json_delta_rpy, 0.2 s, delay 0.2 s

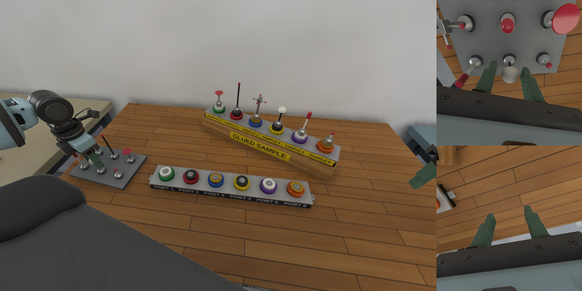R 552 -312 178, 0 -1 -100, 21 -98 1, 51. L 338 555 69, 1 -1 -100, -12 -99 1, 42. Base. Head 24 45. Camera 162 33 517, 65 29 -71, 41 -91 0

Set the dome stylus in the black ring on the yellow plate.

{"left": {"position": {"x": -0.1, "y": -0.1, "z": 2.0}, "grip": 0.22}}
